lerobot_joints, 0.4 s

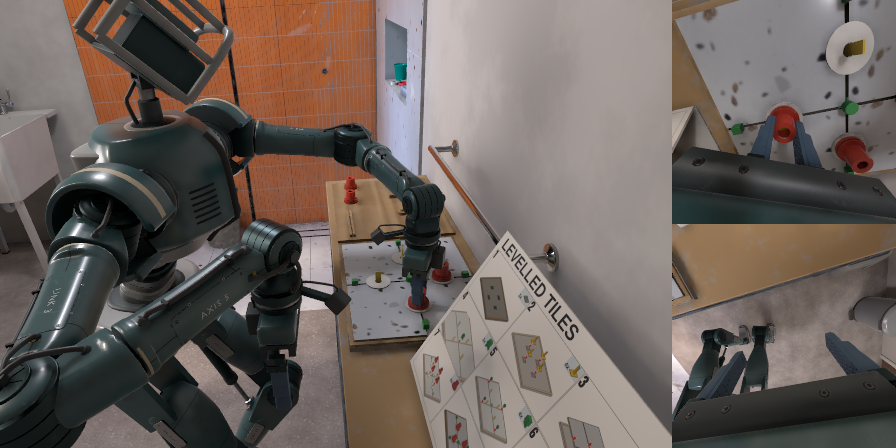R joints 65 75 -59 134 90 -99 48, 319 -286 128, -1 0 -100, 16 -99 0, 110. L joints 83 12 -91 73 85 -85 -132, 516 18 52, 0 0 -100, 24 97 0, 25. Torso joints 366. Base. Camera 494 -786 635, -16 87 -46, 99 15 -5
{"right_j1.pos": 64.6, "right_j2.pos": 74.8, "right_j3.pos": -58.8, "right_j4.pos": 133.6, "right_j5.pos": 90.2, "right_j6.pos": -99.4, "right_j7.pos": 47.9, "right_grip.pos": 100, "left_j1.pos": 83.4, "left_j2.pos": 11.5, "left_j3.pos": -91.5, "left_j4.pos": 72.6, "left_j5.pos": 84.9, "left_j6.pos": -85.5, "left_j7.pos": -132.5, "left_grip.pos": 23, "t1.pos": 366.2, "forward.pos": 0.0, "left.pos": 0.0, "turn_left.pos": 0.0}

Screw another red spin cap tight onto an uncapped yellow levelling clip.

{"right_j1.pos": 64.6, "right_j2.pos": 74.8, "right_j3.pos": -58.8, "right_j4.pos": 133.6, "right_j5.pos": 90.2, "right_j6.pos": -99.4, "right_j7.pos": 47.9, "right_grip.pos": 100, "left_j1.pos": 83.4, "left_j2.pos": 11.5, "left_j3.pos": -91.5, "left_j4.pos": 72.6, "left_j5.pos": 84.9, "left_j6.pos": -85.5, "left_j7.pos": -133.5, "left_grip.pos": 36, "t1.pos": 366.2, "forward.pos": 0.0, "left.pos": -0.1, "turn_left.pos": 0.0}
